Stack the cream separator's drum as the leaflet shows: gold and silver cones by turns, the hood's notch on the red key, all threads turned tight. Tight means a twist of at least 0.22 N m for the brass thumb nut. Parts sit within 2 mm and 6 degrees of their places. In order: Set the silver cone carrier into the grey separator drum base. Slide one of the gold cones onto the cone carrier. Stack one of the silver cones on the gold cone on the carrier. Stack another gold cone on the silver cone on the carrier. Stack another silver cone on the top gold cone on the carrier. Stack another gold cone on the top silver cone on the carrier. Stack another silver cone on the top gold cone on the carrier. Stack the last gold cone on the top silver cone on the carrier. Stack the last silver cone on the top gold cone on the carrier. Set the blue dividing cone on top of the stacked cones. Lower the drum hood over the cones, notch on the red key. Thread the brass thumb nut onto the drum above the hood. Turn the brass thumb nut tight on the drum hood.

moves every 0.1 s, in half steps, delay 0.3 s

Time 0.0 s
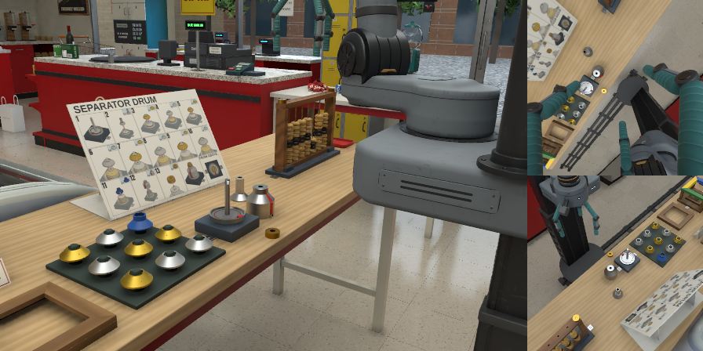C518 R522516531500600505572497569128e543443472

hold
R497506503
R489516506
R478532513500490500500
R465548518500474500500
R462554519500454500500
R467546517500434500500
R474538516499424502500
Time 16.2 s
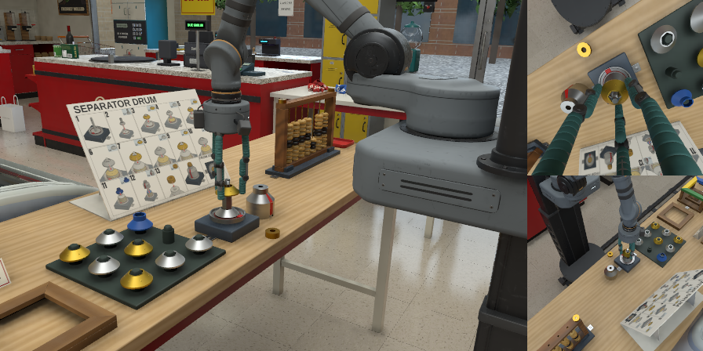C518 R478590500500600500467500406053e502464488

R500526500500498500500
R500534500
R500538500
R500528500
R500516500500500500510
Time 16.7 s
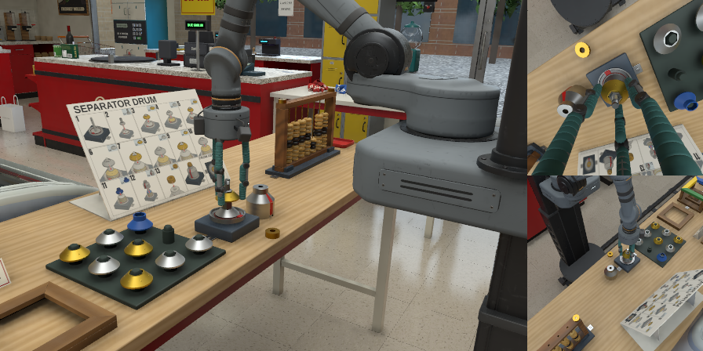C518 R478595500500600500468500405053e499468490

R500508500
R500504500
hold
hold
hold
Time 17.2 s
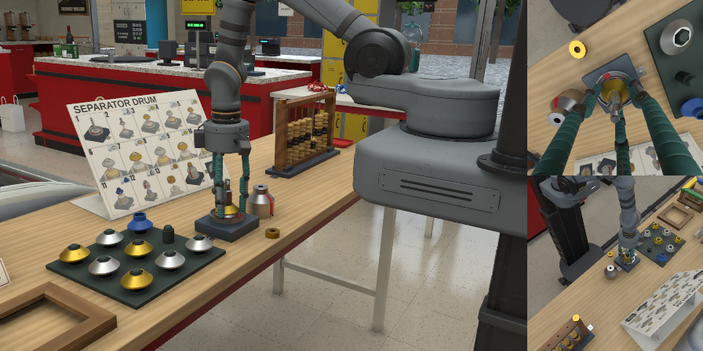C518 R478601500500600500468500405061e496472491

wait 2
R500488500
R500470500
R500444500
R500424500
R500418500
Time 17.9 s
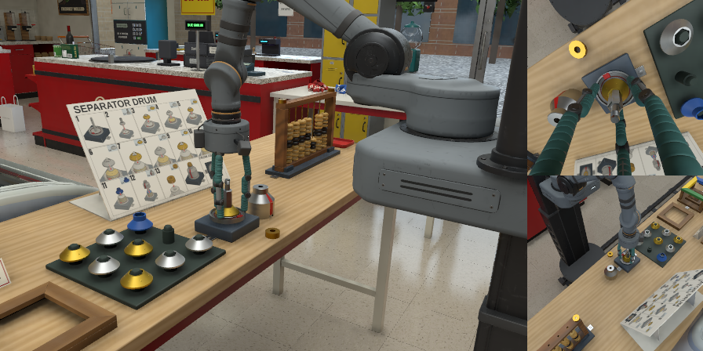C518 R478599500500600500468500405063e498469490

R501426498
R500448500
R499470502
R499488502
hold
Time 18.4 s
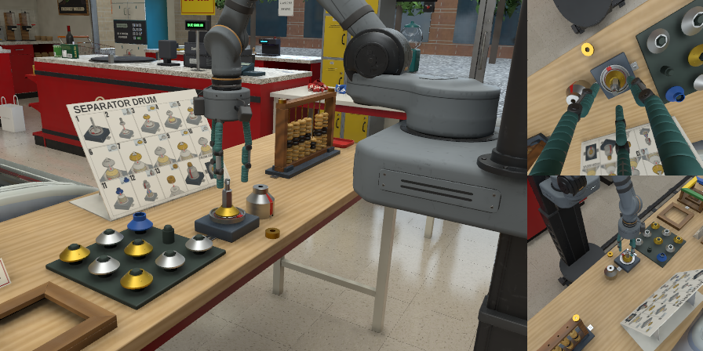C518 R478579500500600500468500405063e509457485

hold
B500501501
B500510509
B500524522
B500534533
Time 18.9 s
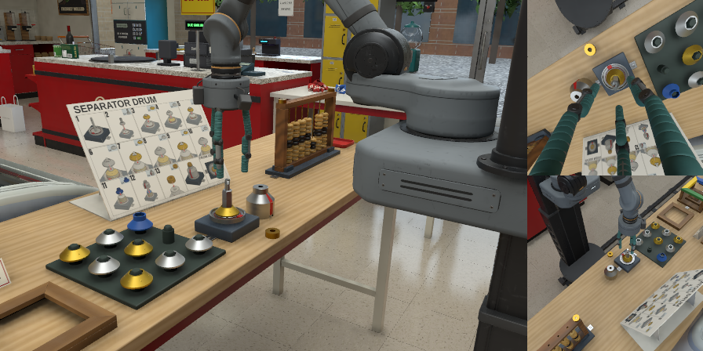C518 R478577500500600500468500405063e510456484

B501535533
B502525523
hold
hold
hold
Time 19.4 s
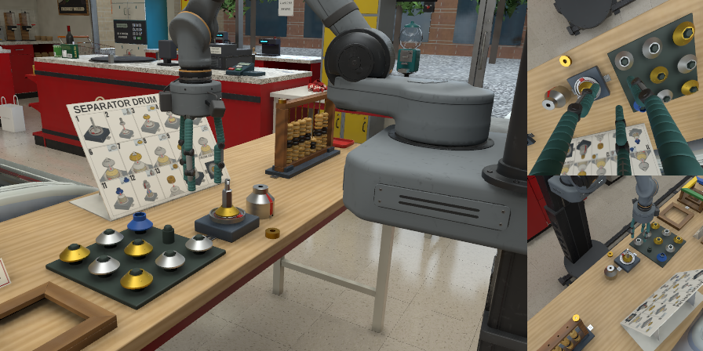C518 R462577475501600501478501402063e496456463

hold
hold
hold
hold
R504502491
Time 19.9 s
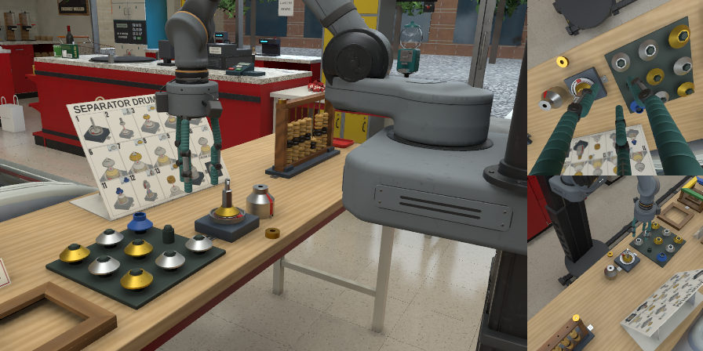C518 R463577476500600500478500403063e496456464

R507508477500504500506
R510520465500516500500
R512532460500528500500
R510544465500532500500
R508552475500532500500
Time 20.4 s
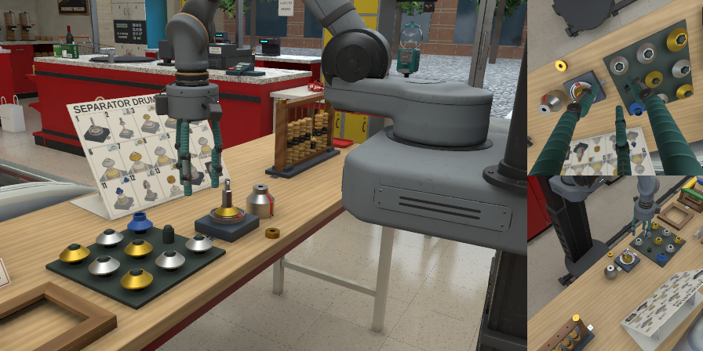C518 R464579472500600500472500404069e495456462

R506556485500530500500
R503554493500524500500
R501540496500514500500
R500524500
R500510500
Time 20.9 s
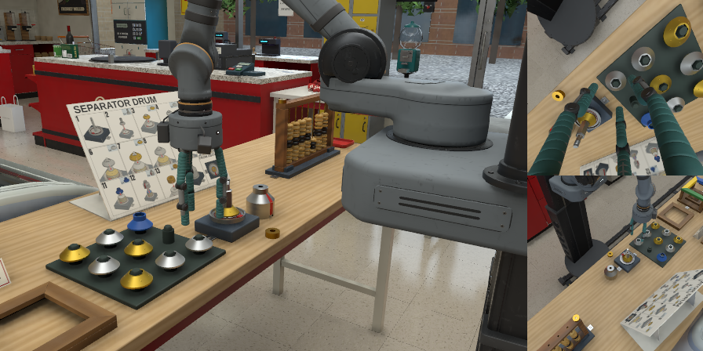C518 R466594466501600500447500416069e485464460

hold
hold
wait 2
R500510500500498500500
R500520500
R498534499500496500500
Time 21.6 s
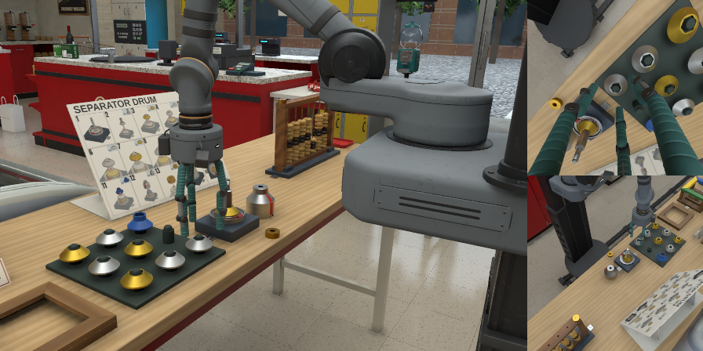C518 R466597466500600500445500417069e482466461

R498540499
R498532499
R498520499499500502478
R500510500
hold
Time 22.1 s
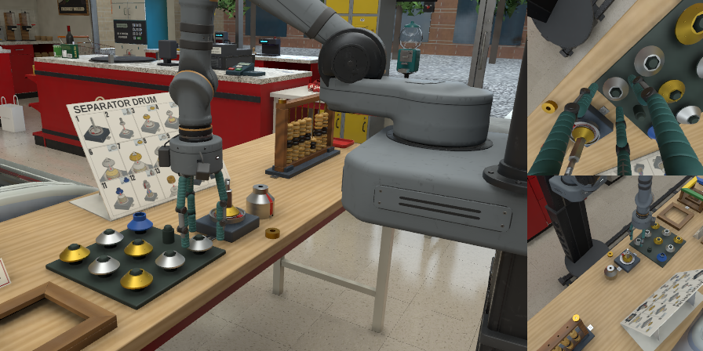C518 R466605465501600500447500415069e477473462

R500500500
hold
hold
hold
hold
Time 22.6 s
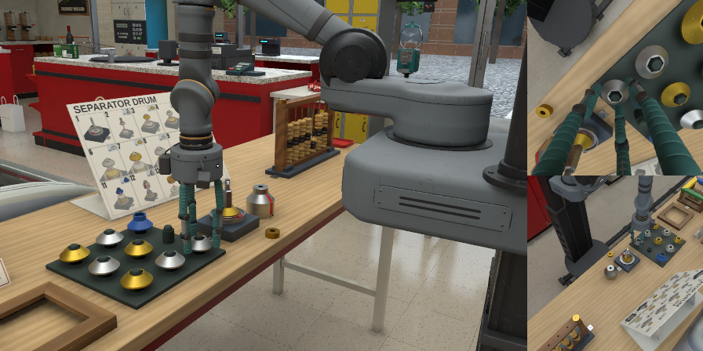C518 R466606465500600500447500415053e477475462

hold
R500488500
R500472500
R502446501500498500500
R502424505
R507412520501492498500
R513410538501484498500
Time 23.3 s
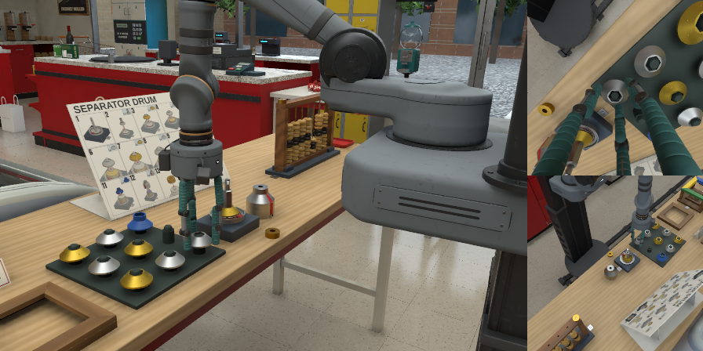C518 R466602465500600500447499415053e481469462

R522426563500480500500
R530452586498480499500
R534476598499484497500
R532496602501486498500
R529512589
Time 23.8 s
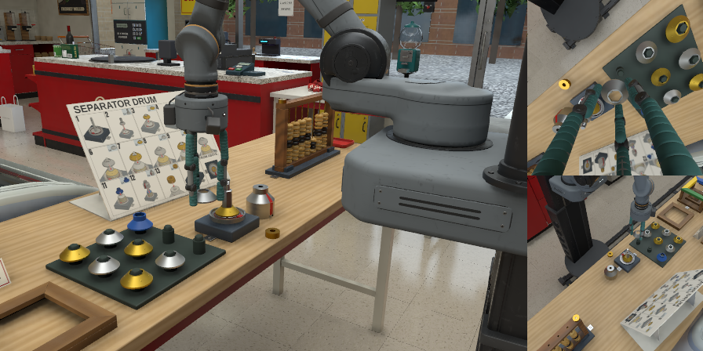C518 R470580476499600500458500409053e499455466

R524520570502498501500
R514522540
R505520515
R501512503
hold
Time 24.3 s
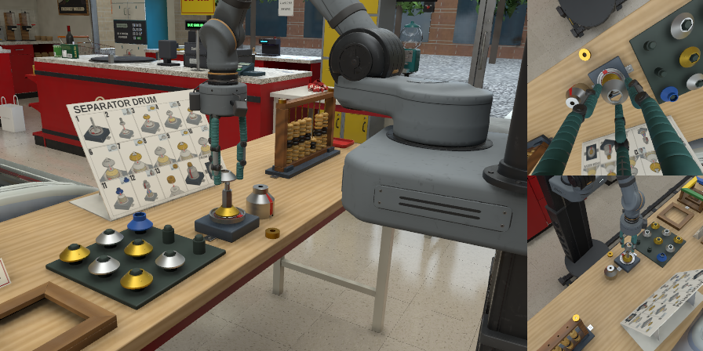C518 R478581499500600500466500406053e504459481

hold
hold
hold
R498506499
R500514500
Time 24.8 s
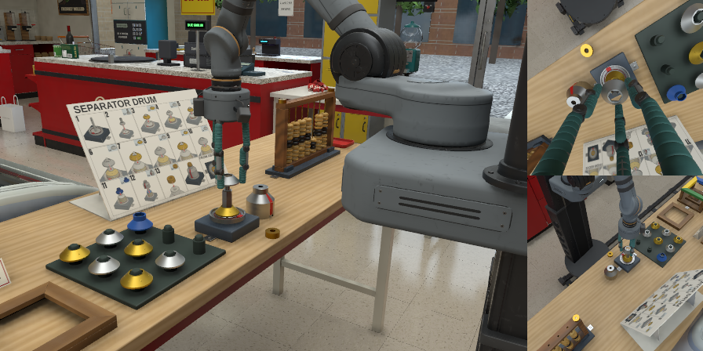C518 R478583500500600500465500406053e504460481

R499520502
R500522500
R500522500
R500524500
R500524500
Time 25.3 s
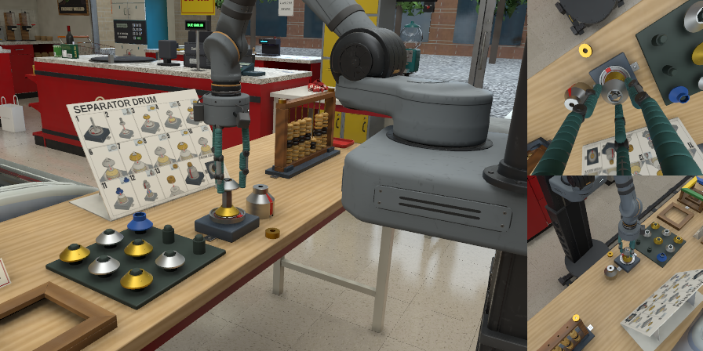C518 R478588500500600500465500406053e501462483

R500526500
R502534501
R500540500
R500534500
R500522500500498500510
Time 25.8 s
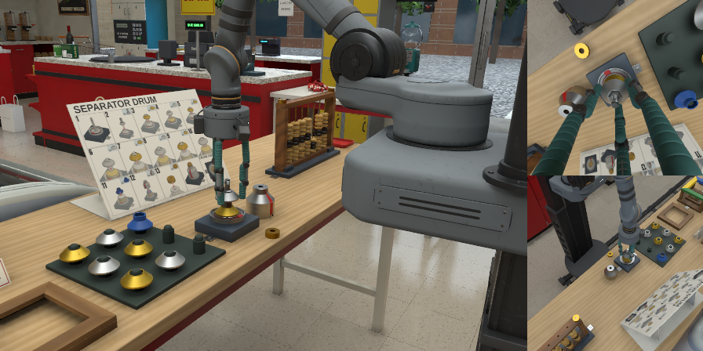C518 R478595500500600500465500406053e497467486

R500510500
hold
R500500500
hold
hold
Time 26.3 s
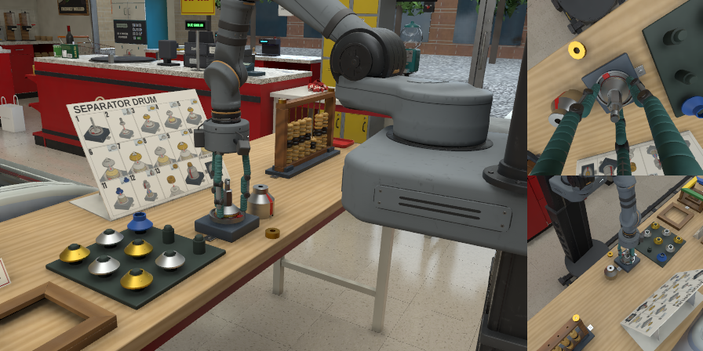C518 R478601500500600500466500406063e495472487

R502490501500500500506
R502476501
R500454500
R499436497
R487426488500498500500
R476426475500494500500
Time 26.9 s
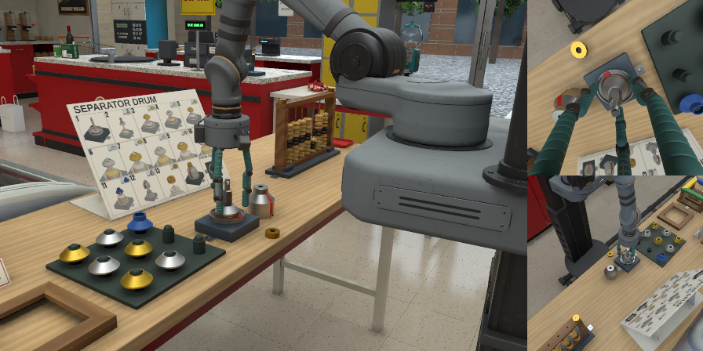C518 R478595500500600500466500406069e498467486

R455444456498486499500
R440468439498482499500
R429488430501478498500
R425496429500478500500
R428500428500478500500
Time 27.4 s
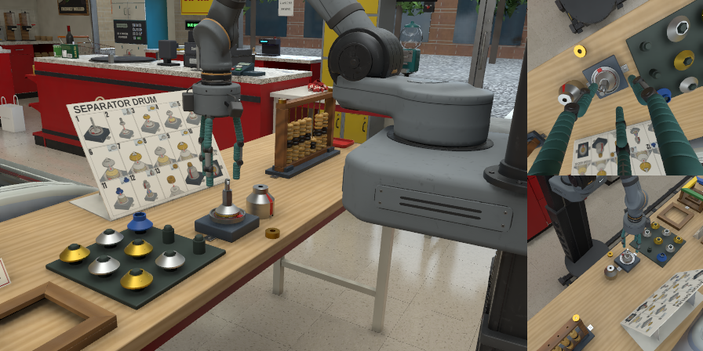C518 R469579491500600500475500403069e500458474

R430504428500478500500
R430512428500478500500
R431522431499480502500
R437538436499484502500
R446552446499488502500
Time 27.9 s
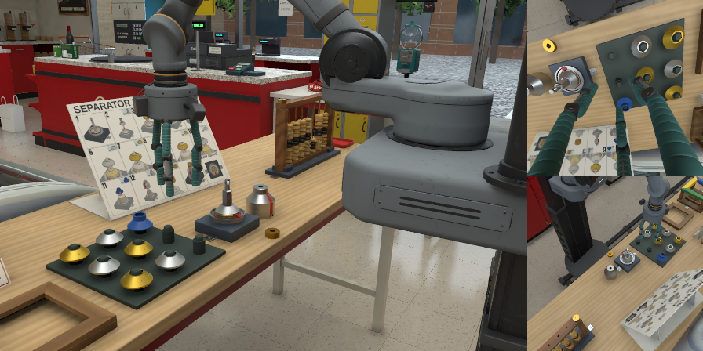C518 R449579471501600500496500400069e487462460

R463560463
R480560481499498502500
R491544494
R497524501
R499508502
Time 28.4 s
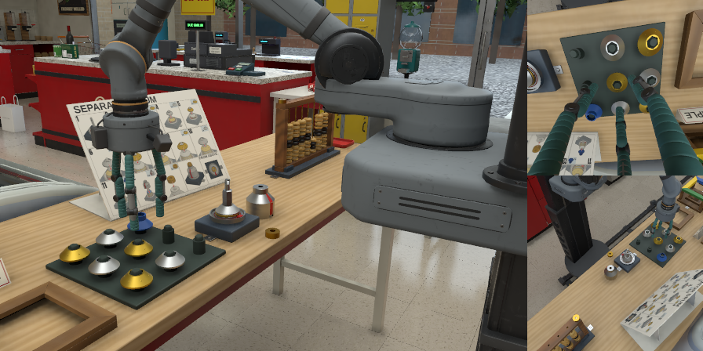C518 R437593458501600500505500400069e473474452

R502502501
hold
hold
hold
R500510500
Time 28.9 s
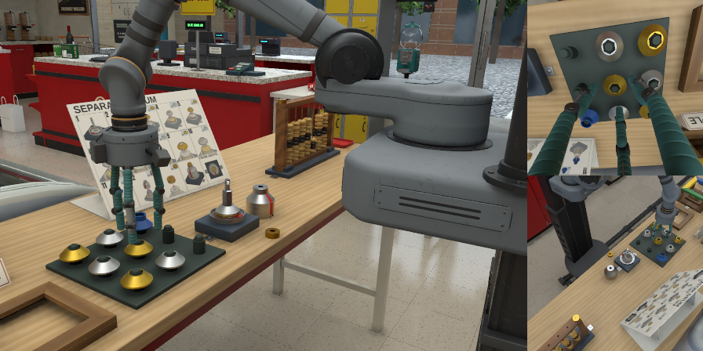C518 R437597459500600500505500400069e472476453

R500520500
R500534500
R499542502
R499534502
R500520500500500500478
R500510500
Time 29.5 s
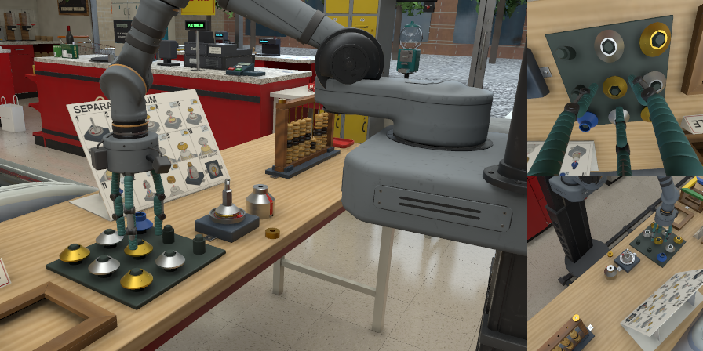C518 R437603459500600500505500400069e469481453

R500504500
hold
hold
R500488500
R500474500
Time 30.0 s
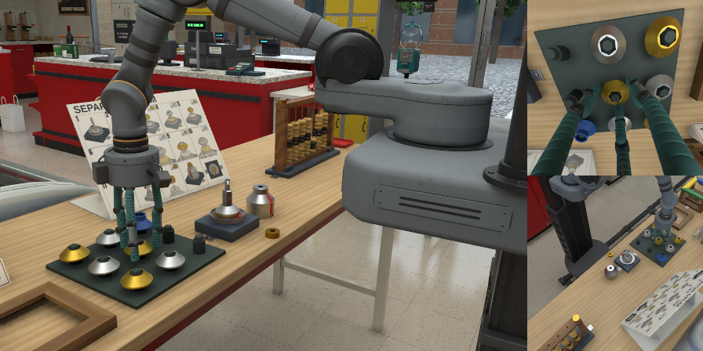C518 R437607459500600500505500400053e468483454

R502452501
R506434502
R514418512500504500500
R526414526501510498500
R543426543499516497500
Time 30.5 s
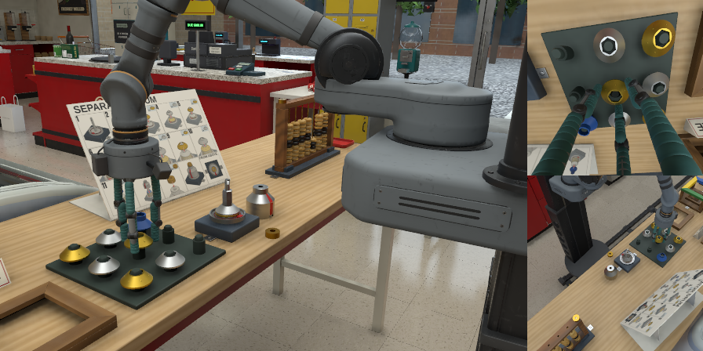C518 R437599459500600500505500400053e472475453

R557446557499522497500
R567468568498524499500
R572484572501524498500
R572494572501522498500
R572500572501522498500
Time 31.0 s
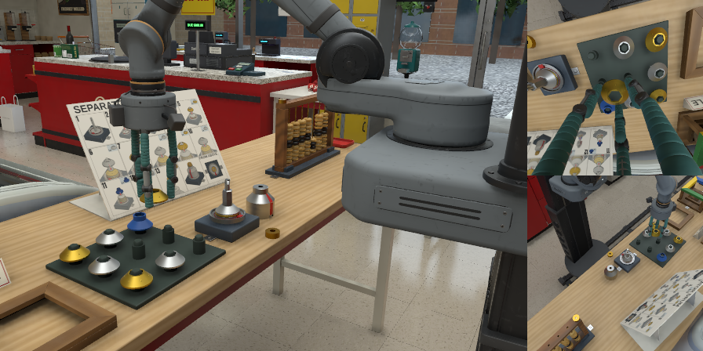C518 R447579470499600500492500400053e488461461

R572502572500522500500
R570502572500518500500
R564510565501510498500
R554522554501504498500
R534540533
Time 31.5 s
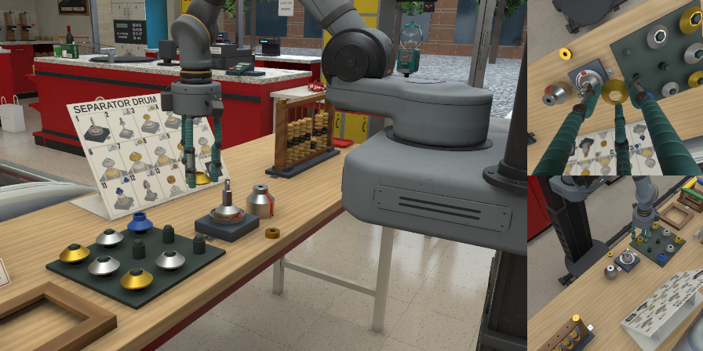C518 R468578490499600500471499404053e501457474

R516550515
R505542504
R501524503
R500510500
hold
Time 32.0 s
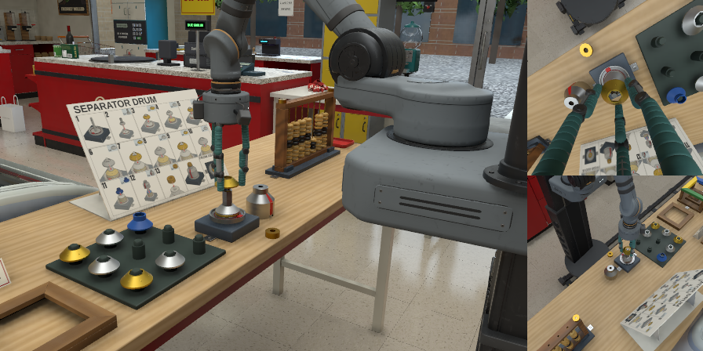C518 R478588500500600500468500405053e500463483

hold
hold
hold
hold
R500506500
R500512500
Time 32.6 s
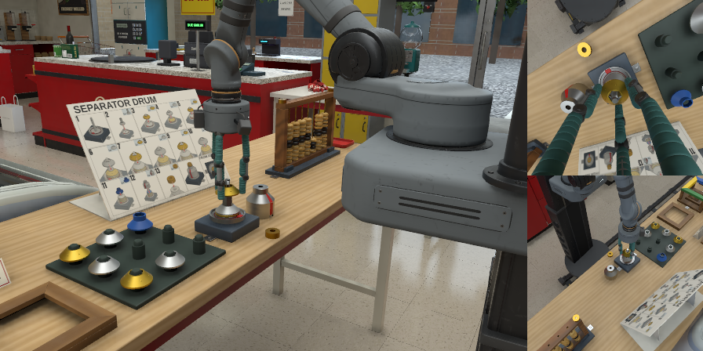C518 R478590500500600500468500405053e500464484

R499518502
R500522500500502500500
R500530500
R500532500
R500526500
R500514500500500500510
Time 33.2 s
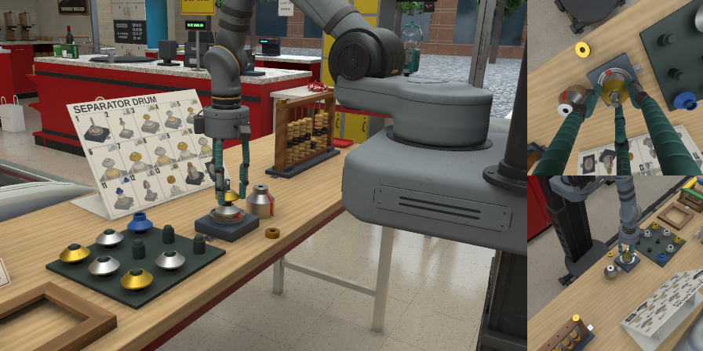C518 R478594500500600500467500406053e497468486

R500506500
R500504500
hold
hold
hold
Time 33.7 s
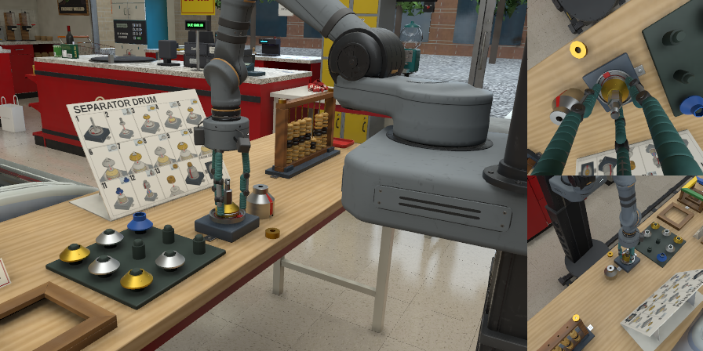C518 R478600500500600500467500406063e495471487

R500486500500500500506
R500470500
R501446498
R497426492
R488424471
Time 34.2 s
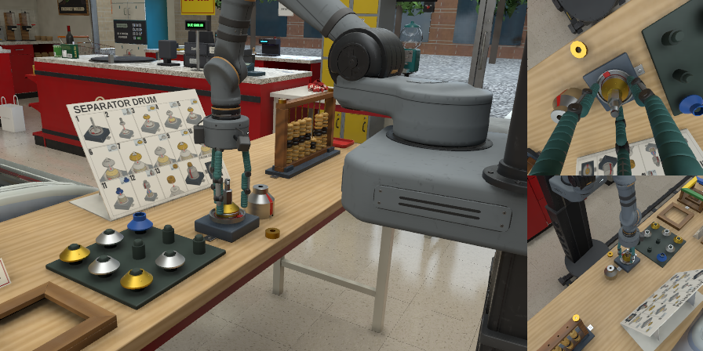C518 R478597500500600500467500406068e496468486

R478434448500498500500
R466458424
R458482407
R454496400
R455500398
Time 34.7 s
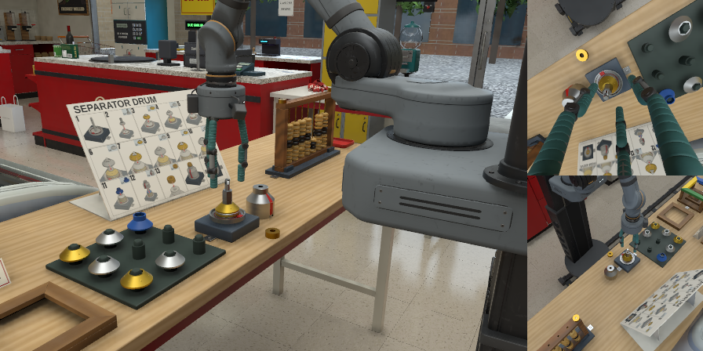C518 R473579490499600500468500405069e502456473

R457506398
R456514400
R458532407
R462550418e443536453
R475562440e446544467
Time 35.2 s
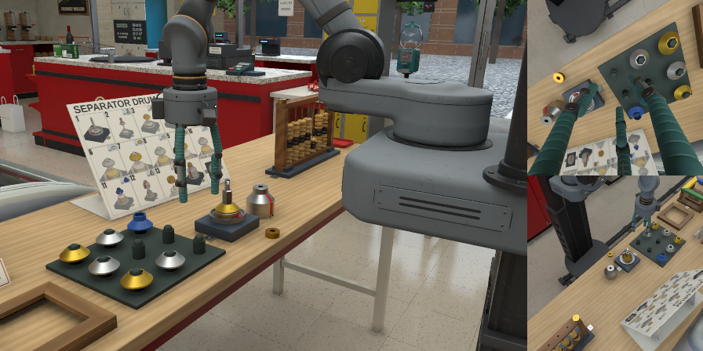C518 R461580462500600500468500405069e491456454

R486566466
R493550486499498502500
R497530497
R500512500
hold
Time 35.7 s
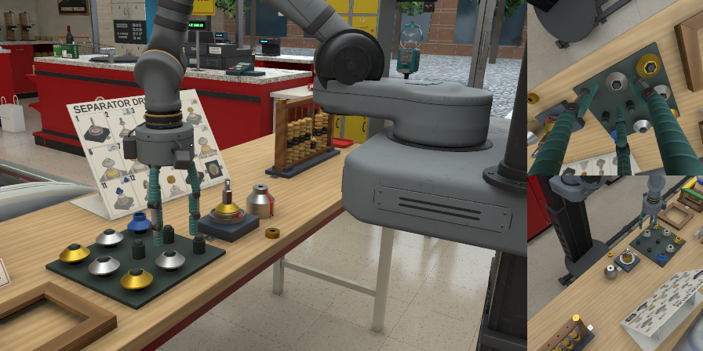C518 R455595448500600500468500405069e477467446

hold
hold
hold
R500510500
R500520500
R500534500
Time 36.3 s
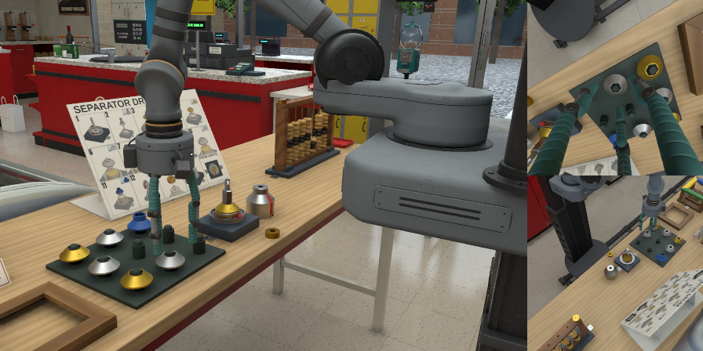C518 R455597447500600500468500405069e476468446

R498540499
R498534499
R500520500500500500478
R500508500
R500502500
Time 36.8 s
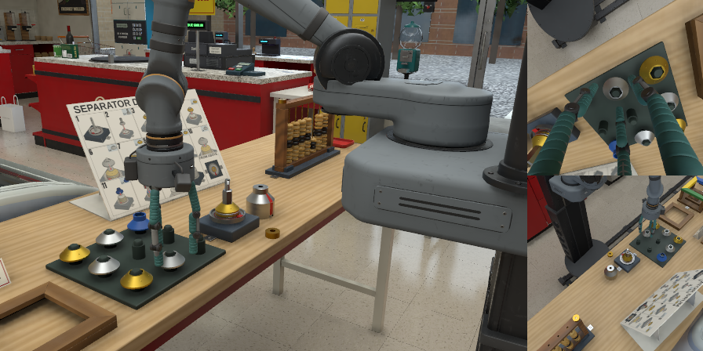C518 R454604447500600500468500405069e471475446

R500502500
hold
hold
hold
hold
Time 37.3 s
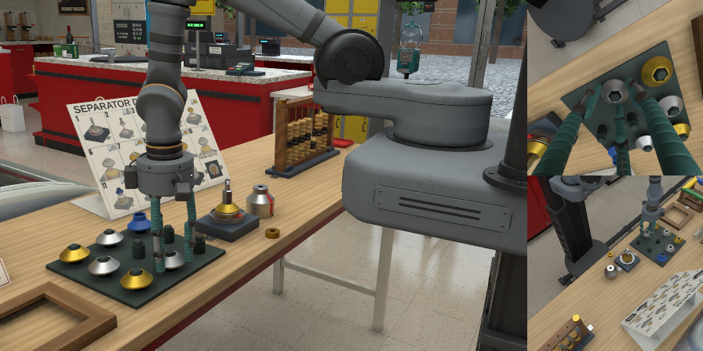C518 R454606447500600500468500405053e470476446

R500490500
R500476500
R501454503
R502434505
R508418516
R515414532
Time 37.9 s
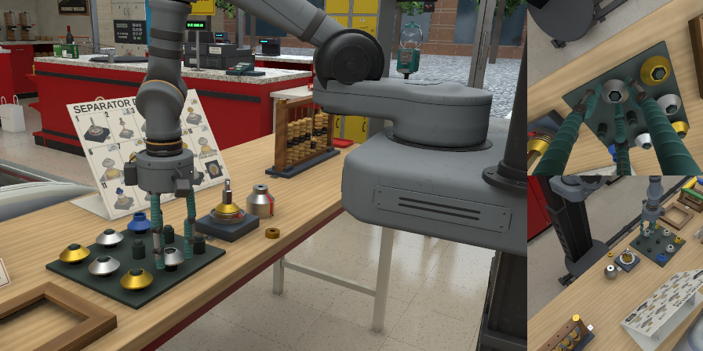C518 R454603447500600500468500405053e474471446

R525426555
R533446574499502497500
R538468587
R541484592500502500500
R542494593
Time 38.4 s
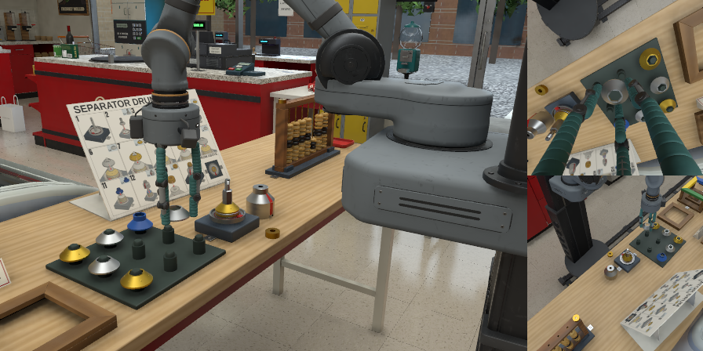C518 R458582457499600500468500405053e490457453

R542498593
R541500592501502498500
R539502591
R536512581
R531524568
